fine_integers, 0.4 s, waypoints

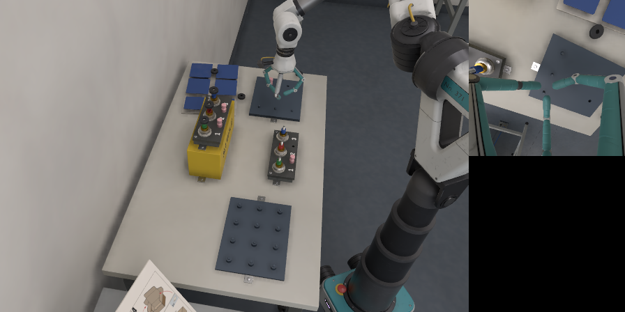R 159 -591 68, 0 0 -100, -60 -80 0, 24, tips 0 -19 167, 16 9 168, -16 9 167. Base. Camera 743 461 1063, -25 -63 -74, -94 35 2
15946,-59117,6833,-29761,9975,40,2438,0,-1876,16712,1615,920,16774,-1605,905,16706,0,0,0

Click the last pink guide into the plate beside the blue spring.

11701,-75418,3551,-27199,15683,35,2520,0,-1842,16673,1604,921,16783,-1630,912,16719,0,-2,0
